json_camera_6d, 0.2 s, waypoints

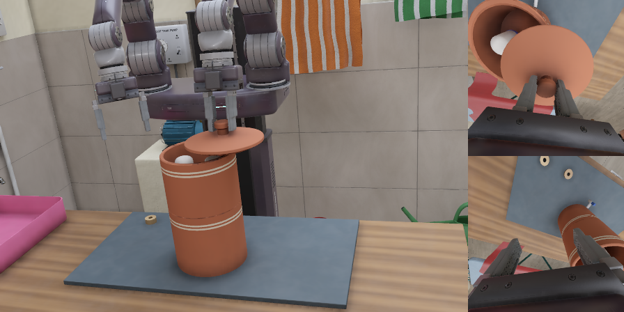R -261 -61 1249, 18 97 15, 94 -21 25, 94. L -25 -65 1100, 7 98 17, 96 -3 -26, 33. Base. Camera 663, -11 -93 -34
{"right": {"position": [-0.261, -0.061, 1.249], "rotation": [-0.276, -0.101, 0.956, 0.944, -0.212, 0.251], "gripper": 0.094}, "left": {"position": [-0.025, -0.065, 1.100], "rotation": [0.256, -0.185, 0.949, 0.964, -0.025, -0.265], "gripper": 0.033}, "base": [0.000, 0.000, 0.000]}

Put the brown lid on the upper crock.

{"right": {"position": [-0.261, -0.061, 1.249], "rotation": [-0.276, -0.100, 0.956, 0.944, -0.212, 0.251], "gripper": 0.094}, "left": {"position": [-0.067, -0.068, 1.123], "rotation": [0.258, -0.186, 0.948, 0.964, -0.019, -0.266], "gripper": 0.023}, "base": [0.000, 0.000, 0.000]}
